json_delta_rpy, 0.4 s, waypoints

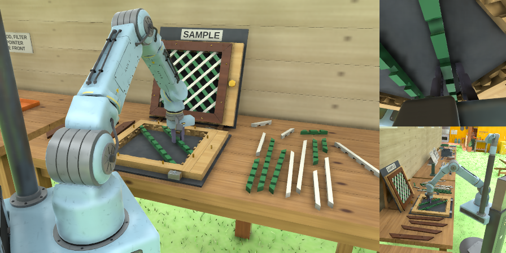R 465 381 28, 0 0 -100, 100 -7 0, 23. Base. Camera -24 -606 524, 45 81 -37, 87 -49 0

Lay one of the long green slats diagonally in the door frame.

{"arm": {"position": {"x": -2.2, "y": -0.9, "z": 16.9}, "rotation": {"roll": -0.1, "pitch": 0.0, "yaw": -0.2}}, "base": {"forward": -0.1, "left": 0.1, "turn_left": 0.0}}
